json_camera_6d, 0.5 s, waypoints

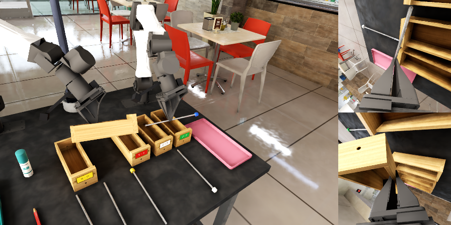R -237 43 704, 59 77 25, -42 3 91, 6. L 0 19 780, 37 90 23, -43 -6 90, 3. Camera 1402, 9 -82 -56
{"right": {"position": [-0.237, 0.043, 0.704], "rotation": [-0.693, 0.638, -0.336, -0.416, 0.027, 0.909], "gripper": 0.006}, "left": {"position": [0.000, 0.019, 0.780], "rotation": [-0.825, 0.428, -0.369, -0.432, -0.055, 0.900], "gripper": 0.003}}

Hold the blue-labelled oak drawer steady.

{"right": {"position": [-0.237, 0.043, 0.704], "rotation": [-0.693, 0.637, -0.337, -0.417, 0.027, 0.909], "gripper": 0.000}, "left": {"position": [-0.017, 0.027, 0.770], "rotation": [-0.849, 0.362, -0.385, -0.431, -0.054, 0.901], "gripper": 0.000}}
